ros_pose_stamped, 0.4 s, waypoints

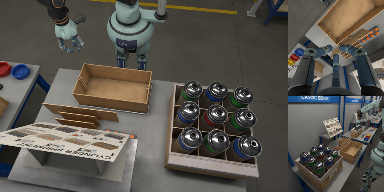R 421 -159 447, -1 0 -100, 94 35 -1, 22, tips 0 -19 147, 16 10 147, -16 10 147. Base. Camera 962 260 1083, -47 -7 -88, -16 99 0
pose: {position: {x: 0.4215, y: -0.1586, z: 0.4475}, orientation: {x: -0.572, y: -0.820, z: 0.004, w: 0.003}}
gripper: {position: 0.0223}
thumb: {thumb_x: 0.0000, thumb_y: -0.0194, thumb_z: 0.1469}
index: {index_x: 0.0165, index_y: 0.0096, index_z: 0.1466}
middle: {middle_x: -0.0165, middle_y: 0.0096, middle_z: 0.1466}
base: {forward: 0.0000, left: 0.0000, turn_left: 0.000}

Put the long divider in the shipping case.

pose: {position: {x: 0.5119, y: -0.1781, z: 0.3287}, orientation: {x: -0.634, y: -0.773, z: 0.004, w: 0.001}}
gripper: {position: 0.0227}
thumb: {thumb_x: 0.0000, thumb_y: -0.0195, thumb_z: 0.1469}
index: {index_x: 0.0169, index_y: 0.0094, index_z: 0.1463}
middle: {middle_x: -0.0169, middle_y: 0.0093, middle_z: 0.1463}
base: {forward: 0.0001, left: 0.0001, turn_left: 0.000}
